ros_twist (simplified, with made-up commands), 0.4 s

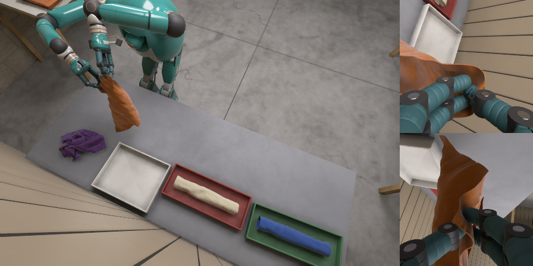R 555 62 261, 19 80 -57, -97 5 -25, 0, tips 0 -5 146, 12 4 148, -12 5 147. L 586 217 453, 67 43 -61, 58 23 78, 0, tips 0 6 146, 12 -3 147, -12 -3 148. Base. Camera 940 769 1116, -39 -15 -91, -42 91 2

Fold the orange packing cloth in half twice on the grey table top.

right_twist: {linear: {x: 0.010, y: -0.091, z: 0.041}, angular: {x: -0.36, y: -0.24, z: -0.19}}
right_gripper: {position: 0.000}
right_thumb: {thumb_x: 0.000, thumb_y: 0.000, thumb_z: 0.000}
right_index: {index_x: 0.000, index_y: 0.000, index_z: 0.000}
right_middle: {middle_x: 0.000, middle_y: 0.000, middle_z: 0.000}
left_twist: {linear: {x: 0.000, y: -0.015, z: -0.029}, angular: {x: -0.10, y: 0.05, z: -0.28}}
left_gripper: {position: 0.000}
left_thumb: {thumb_x: 0.000, thumb_y: 0.000, thumb_z: 0.000}
left_index: {index_x: 0.000, index_y: 0.000, index_z: 0.000}
left_middle: {middle_x: 0.000, middle_y: 0.000, middle_z: 0.000}
cmd_vel: {linear: {x: 0.000, y: 0.000}, angular: {z: 0.000}}
